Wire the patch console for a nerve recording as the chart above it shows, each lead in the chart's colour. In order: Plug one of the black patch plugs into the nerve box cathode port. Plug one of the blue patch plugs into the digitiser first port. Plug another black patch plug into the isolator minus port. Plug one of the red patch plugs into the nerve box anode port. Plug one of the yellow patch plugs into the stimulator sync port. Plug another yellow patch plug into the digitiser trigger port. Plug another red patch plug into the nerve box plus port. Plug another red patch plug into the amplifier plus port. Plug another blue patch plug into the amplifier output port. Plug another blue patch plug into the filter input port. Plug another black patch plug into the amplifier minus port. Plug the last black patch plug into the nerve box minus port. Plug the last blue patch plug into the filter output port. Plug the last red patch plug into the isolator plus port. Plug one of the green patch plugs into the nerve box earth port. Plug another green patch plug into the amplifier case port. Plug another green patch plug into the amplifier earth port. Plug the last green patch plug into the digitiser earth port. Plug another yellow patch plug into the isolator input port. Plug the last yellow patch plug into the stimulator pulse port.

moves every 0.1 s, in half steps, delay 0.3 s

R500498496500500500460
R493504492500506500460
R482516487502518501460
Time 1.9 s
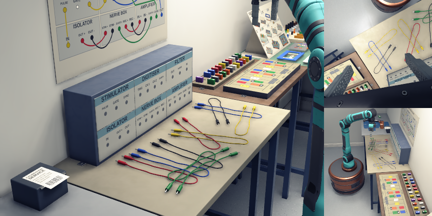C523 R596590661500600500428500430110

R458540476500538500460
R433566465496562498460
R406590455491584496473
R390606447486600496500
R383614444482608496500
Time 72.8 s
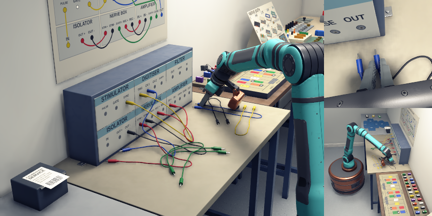C523 R545691712455587523545500589010

R499486497
R500470496
R500444491502506501500
R499424484502510501500
R490426482500514500500
R483442485500514500500
R476468495
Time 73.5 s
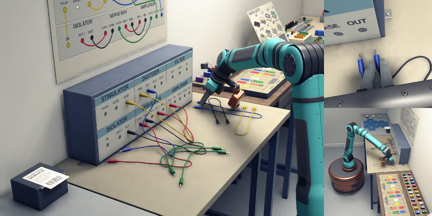C523 R545689712456587523545500589010

R476488504500506500500
R484496506
hold
hold
hold
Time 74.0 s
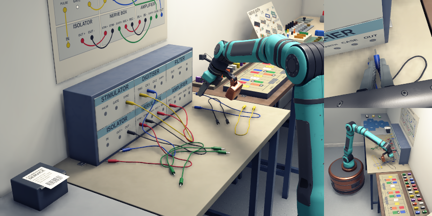C523 R543678710457587526552500585010

hold
R499498497
R497498497
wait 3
R493496501502500501500
R484496506
R480498510
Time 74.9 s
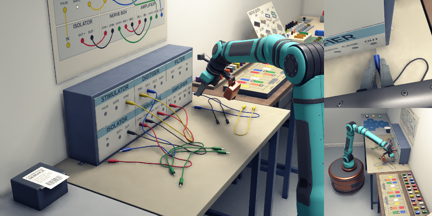C523 R541679711458587526553500585010

R480498510
R480496510501500503500
R480496510503500503500
R474498514504500506500
R474500512
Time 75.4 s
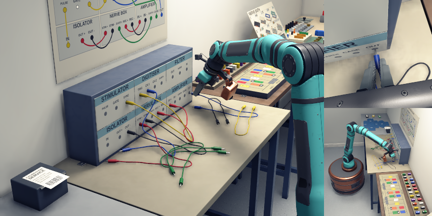C523 R538679712458586527553500585010

R478500510502500505500
hold
R495498502502500501500
R502498496501500498500
R504498495
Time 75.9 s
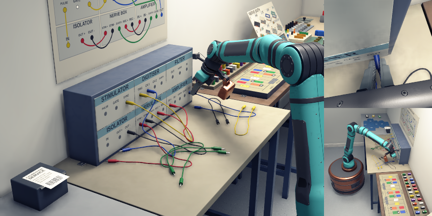C523 R535678714456586527553500585010

R503498495498500499500
hold
hold
hold
hold
R500498496500498500512
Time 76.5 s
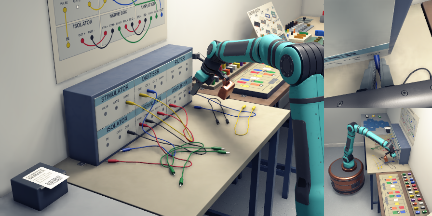C523 R535678714457586528554500584010

hold
hold
hold
R503492497
R507484494
R513474482
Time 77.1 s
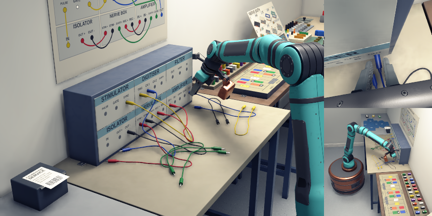C523 R535679714457586527553500585022

R520466465
R530474444501496498500
R541494426499494497500
R546518424499492497500
R543532436498492499500
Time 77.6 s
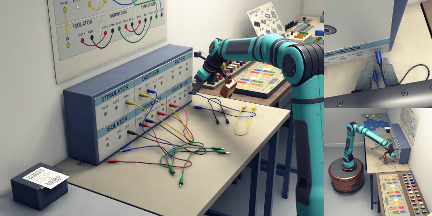C523 R537676712457586527553500585022

R533532458500492500500
R520520476
hold
hold
hold
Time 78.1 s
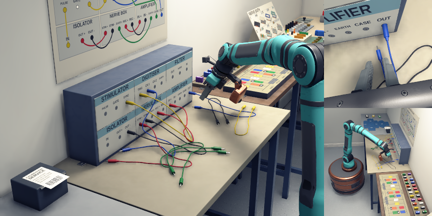C523 R545679700456586525548500587022

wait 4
R501496498
hold
hold
R491510505500498500496
R481524513500496500500
R468544521500492500500
R466556522500492500500
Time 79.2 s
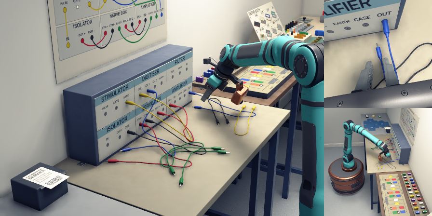C523 R546680699456586524548500588022

R474552514
R486540507
R495522502
hold
hold
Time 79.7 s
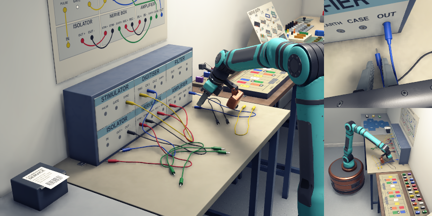C523 R541688703455587522544500590018

R499498497
hold
hold
R499496497500500500482
hold
hold
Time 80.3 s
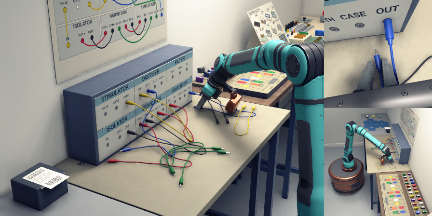C523 R541691703455586522544500590018

R501498498
hold
hold
hold
R499486497
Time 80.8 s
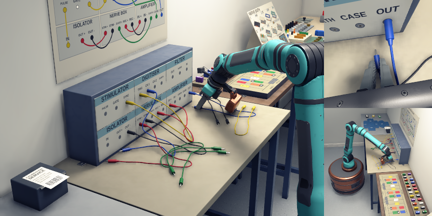C523 R541691703455586522544500590010

R502468496
R502436496
R505404494500504500500
R507370494500506500500
R508348493500510500500
R506340496500512500500
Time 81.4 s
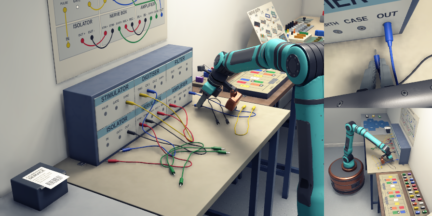C523 R541688703455587522544500590010

R501344498500514500500
R491372505500512500500
R482408511
R475450515
R475478515502502501500
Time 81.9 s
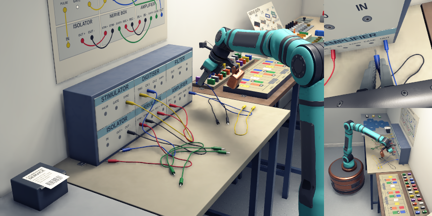C523 R542660703457587525550500587010

R482492510502502501500
hold
hold
R499498497
hold
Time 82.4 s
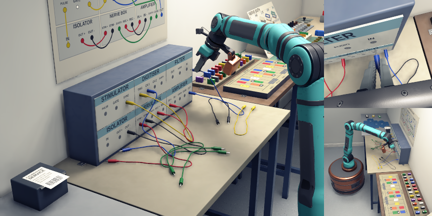C523 R538649706458587526553500585010

hold
hold
R493498501
R484500506
R480500510
R478498510
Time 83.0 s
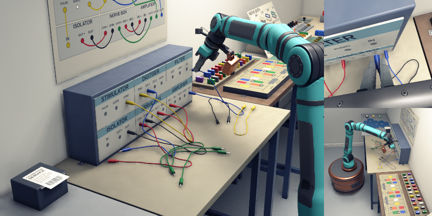C523 R538649706458587527553500585010

R480498510501500503500
R480496510503500503500
R476500513
R474500514503500503500
R477500511503500503500
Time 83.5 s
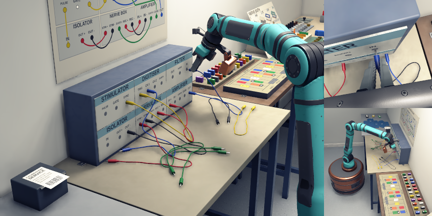C523 R535650708458587527553500585010

hold
R495498502501500503500
R502498496500500500500
R504498495
hold
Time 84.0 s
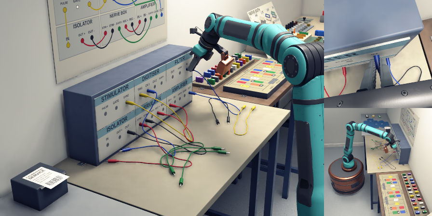C523 R532650709457586527553500585010

hold
hold
R500498496498500499512
hold
R502496496
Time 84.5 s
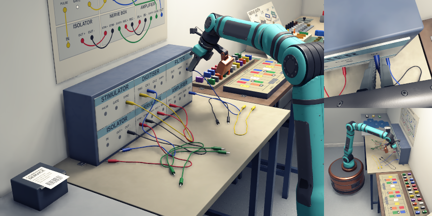C523 R532650709457586527553500585010

hold
R504492495
R505486494
R514480484502494501500
R529478471502482501500
